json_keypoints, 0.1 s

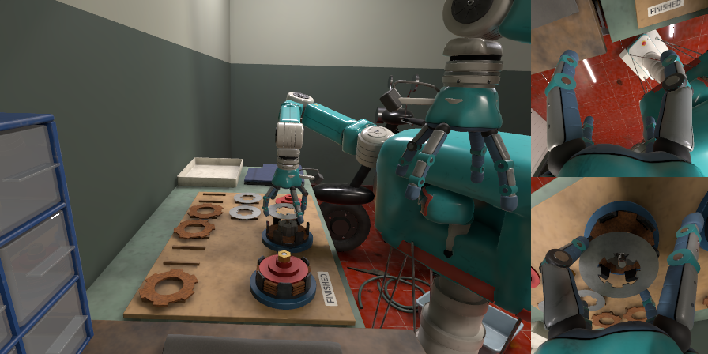R 309 -352 864, 0 -1 -100, 99 -11 0, 101, tips 0 -59 123, 91 0 113, 0 56 123, -87 0 116. L 352 105 1092, 0 0 -100, 0 -100 0, 126, tips 0 73 123, 73 0 123, 0 -73 123, -73 0 123. Base. Camera 766 330 1223, -47 -83 -31, -87 49 2
{"right": {"points": [308.3, -350.5, 984.2, 248.3, -344.7, 863.9, 369.0, -358.3, 864.5], "thumb": [0.0, -58.6, 123.5], "index": [91.4, 0.0, 112.8], "middle": [0.0, 56.2, 123.1], "ring": [-87.4, 0.0, 115.7]}, "left": {"points": [352.3, 104.6, 1212.1, 352.1, 31.5, 1092.1, 352.0, 177.6, 1092.1], "thumb": [0.0, 72.7, 123.1], "index": [72.8, 0.0, 123.1], "middle": [0.0, -72.8, 123.1], "ring": [-72.8, 0.0, 123.1]}, "base": [0.0, 0.0, 0.000]}

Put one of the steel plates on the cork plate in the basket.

{"right": {"points": [306.1, -340.8, 964.9, 253.3, -335.1, 844.8, 359.1, -347.5, 845.0], "thumb": [0.0, -54.5, 123.9], "index": [91.6, 0.0, 112.7], "middle": [0.0, 50.9, 123.4], "ring": [-87.3, 0.0, 115.7]}, "left": {"points": [352.4, 104.4, 1212.1, 352.1, 31.3, 1092.2, 352.0, 177.4, 1092.1]}, "base": [-0.1, 0.0, 0.000]}
